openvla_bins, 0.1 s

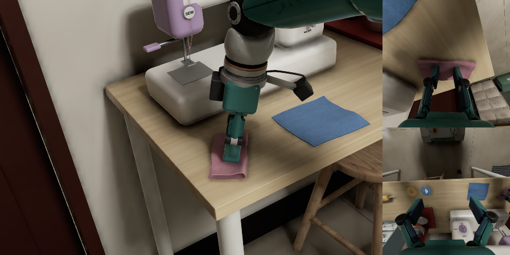R 414 -229 665, 13 83 54, -87 36 -33, 96. L 68 31 754, -8 82 57, -12 56 -82, 31. Camera 1214, -13 -83 -54

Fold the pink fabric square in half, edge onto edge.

128 128 128 128 128 128 255 128 128 128 128 128 128 84
